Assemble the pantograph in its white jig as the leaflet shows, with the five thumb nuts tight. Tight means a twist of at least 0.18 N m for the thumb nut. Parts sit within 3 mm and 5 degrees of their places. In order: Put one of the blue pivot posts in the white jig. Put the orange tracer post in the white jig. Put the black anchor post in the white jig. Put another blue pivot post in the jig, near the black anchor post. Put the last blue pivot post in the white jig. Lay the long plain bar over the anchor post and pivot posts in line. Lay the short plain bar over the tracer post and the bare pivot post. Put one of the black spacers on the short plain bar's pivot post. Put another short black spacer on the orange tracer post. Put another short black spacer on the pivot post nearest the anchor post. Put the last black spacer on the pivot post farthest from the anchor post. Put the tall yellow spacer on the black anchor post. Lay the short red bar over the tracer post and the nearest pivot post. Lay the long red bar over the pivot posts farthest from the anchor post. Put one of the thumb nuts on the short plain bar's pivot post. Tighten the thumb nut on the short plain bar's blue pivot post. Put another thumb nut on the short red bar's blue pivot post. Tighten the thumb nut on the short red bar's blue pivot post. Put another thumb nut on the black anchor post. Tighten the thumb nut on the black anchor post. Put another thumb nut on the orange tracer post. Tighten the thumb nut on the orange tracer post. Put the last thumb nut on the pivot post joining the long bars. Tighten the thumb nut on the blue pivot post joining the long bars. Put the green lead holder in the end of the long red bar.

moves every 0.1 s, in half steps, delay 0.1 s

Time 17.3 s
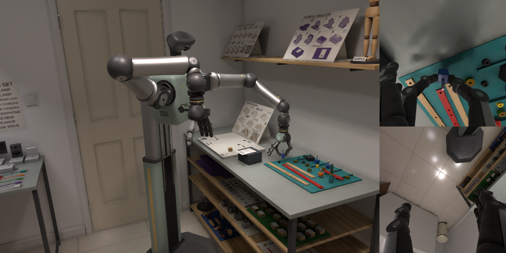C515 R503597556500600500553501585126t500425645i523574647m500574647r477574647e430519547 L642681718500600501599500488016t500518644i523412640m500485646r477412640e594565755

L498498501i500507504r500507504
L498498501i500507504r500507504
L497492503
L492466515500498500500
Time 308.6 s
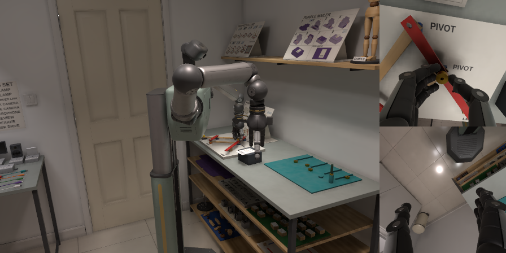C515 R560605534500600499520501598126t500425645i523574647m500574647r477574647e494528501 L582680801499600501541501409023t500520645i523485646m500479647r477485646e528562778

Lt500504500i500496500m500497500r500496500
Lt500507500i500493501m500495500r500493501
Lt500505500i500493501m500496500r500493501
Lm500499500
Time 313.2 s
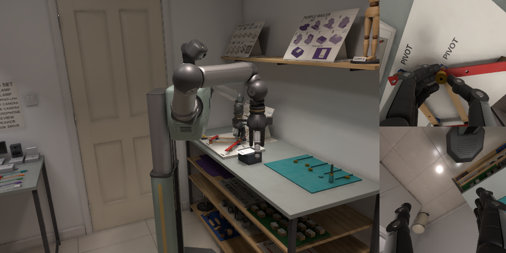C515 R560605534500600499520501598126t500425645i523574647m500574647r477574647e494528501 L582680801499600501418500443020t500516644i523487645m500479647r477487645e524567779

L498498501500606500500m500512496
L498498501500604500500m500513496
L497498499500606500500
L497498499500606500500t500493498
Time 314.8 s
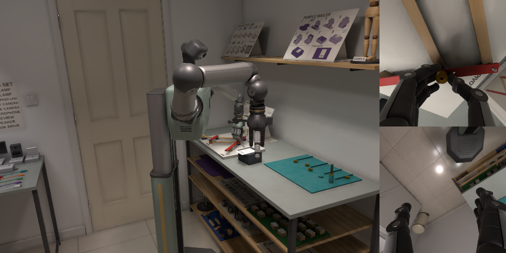C515 R560605534500600499520501598126t500425645i523574647m500574647r477574647e494528501 L583680801499600500576500565020t500518645i523487646m500480647r477487646e526564778

L497498497500604500500r500499500
L497498497499604498500
L497498499499606498500t500495498m500507498
L497498499500606500500t500494498i500501500m500508498r500501500e500502500
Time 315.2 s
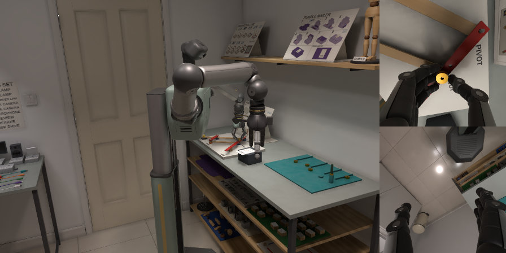C515 R560605534500600499520501598126t500425645i523574647m500574647r477574647e494528501 L583680801499600501600501493021t500519645i523485646m500481647r477486646e527563778

L497498499500604500500t500493498
L497498499499604498500t500493498i500502500m500509498
L497498499499598498500t500495499i500501500m500507498
L497498497500562500500t500499499i500499500m500502499
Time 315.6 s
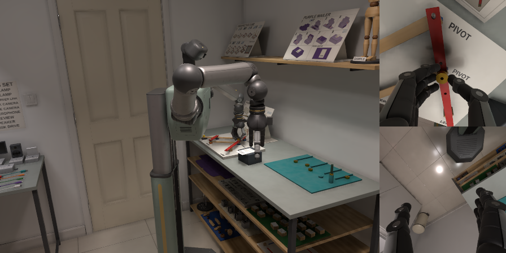C515 R560605534500600499520501598126t500425645i523574647m500574647r477574647e494528501 L582680801499600500558501419020t500518645i523486646m500481647r477487646e528562778

L497498499500522500500t500501500m500500499r500499500
Lt500501500i500498500m500499500r500498500
Lt500501500i500498500
Lt500501500i500498500m500499500r500498500
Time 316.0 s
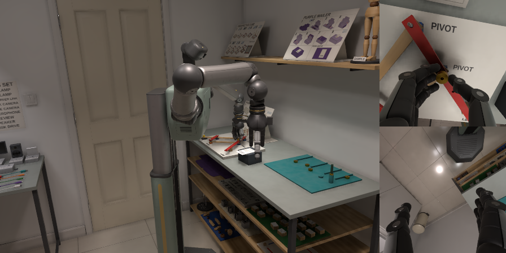C515 R560605534500600499520501598126t500425645i523574647m500574647r477574647e494528501 L582680801499600500542501409024t500520645i523485646m500479647r477485646e528562778

Lt500504500i500496500m500497500r500496500
Lt500506500i500493501m500495500r500492501
Lm500496500
Li500495501m500499500
Lr500497500
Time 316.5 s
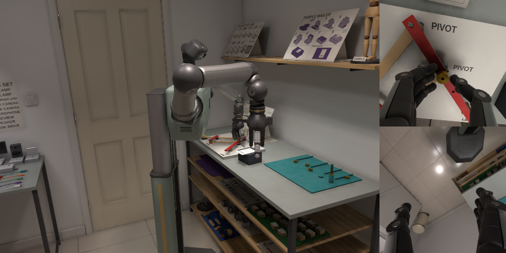C515 R560605534500600499520501598126t500425645i523574647m500574647r477574647e494528501 L582680801499600500542501409033t500525645i523479646m500475647r477478647e528562778

Li500498500
hold
hold
L499498498500458500500
L499498498500414500500
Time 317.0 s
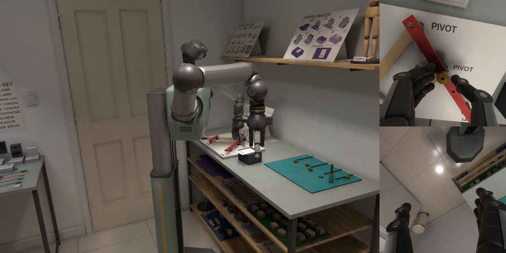C515 R560605534500600499520501598126t500425645i523574647m500574647r477574647e494528501 L582680801499600500545501411033t500526645i523476647m500476647r477476646e528562778

L497498499500396500500
L497498499501396502500
L499498498503396501500
L500498500502396499500
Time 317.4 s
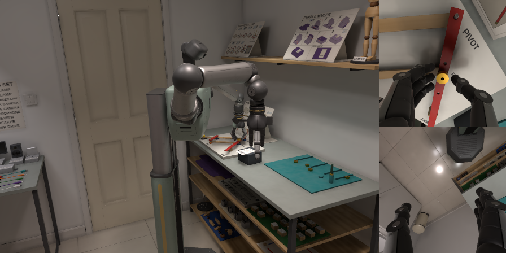C515 R560605534500600499520501598126t500425645i523574647m500574647r477574647e494528501 L583680801499600500594501466033t500526645i523476647m500476647r477476646e527563778

L498498501500394500500
L498496501500396500500e492510503
L496498499500396500500
L497498499500394500500
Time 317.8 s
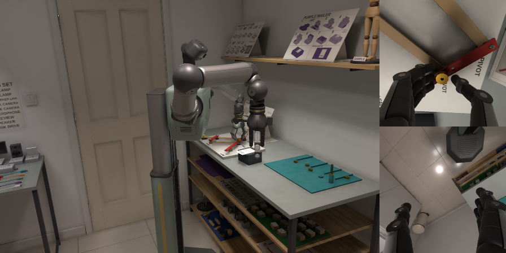C515 R560605534500600499520501598126t500425645i523574647m500574647r477574647e494528501 L583680801500600501586500551033t500526645i523476647m500476647r477476646e526564778

L496498499501394502500
L497498499500396500500
L498498501500396500500
L498496501500396500500
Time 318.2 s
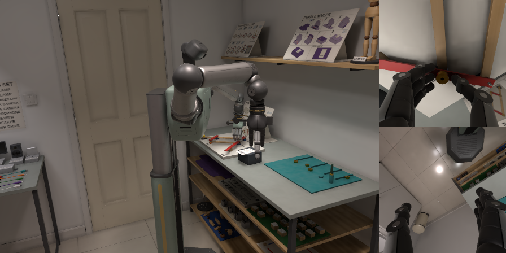C515 R560605534500600499520501598126t500425645i523574647m500574647r477574647e494528501 L582680801499600500525500597033t500526645i523476647m500476647r477476646e526565778

L497496499500394500500
L496498499500394500500
L497498497500396500500
L497498497501396502500
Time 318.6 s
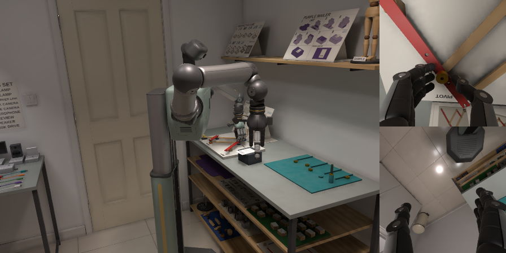C515 R560605534500600499520501598126t500425645i523574647m500574647r477574647e494528501 L582680801500600500449500586033t500526645i523476647m500476647r477476646e525565778

L497498499500396500500
L497498499500396500500e496510501
L497496499500394500500
L499496496500396500500
